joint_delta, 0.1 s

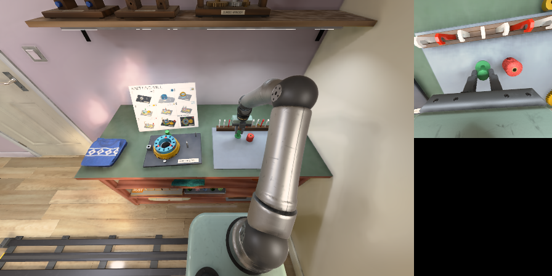R joints 16 43 16 93 -15 47 8, 602 -52 78, 0 -1 -100, -4 -100 1, 26. Torso joints 517. Base. Head 0 50. Camera 9 150 724, 64 0 -77, 0 -100 0

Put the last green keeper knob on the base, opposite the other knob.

R515462551521483528416496
